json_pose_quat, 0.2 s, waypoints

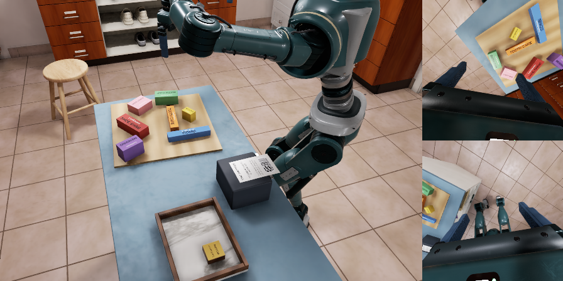R 404 -102 1165, 0 0 -100, 0 -100 0, 110. L 459 246 1086, 0 0 -100, 0 100 0, 110. Base. Camera -123 1101 1560, 35 -67 -65, -88 -47 1
{"right": {"position": [0.404, -0.102, 1.165], "rotation": [0.000, -1.000, 0.001, 0.000], "gripper": 0.110}, "left": {"position": [0.459, 0.246, 1.086], "rotation": [0.000, 0.001, -1.000, 0.000], "gripper": 0.110}, "base": [0.000, 0.000, 0.000]}

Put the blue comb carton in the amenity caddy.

{"left": {"position": [0.448, 0.259, 1.077], "rotation": [0.000, 0.022, -1.000, 0.000]}}
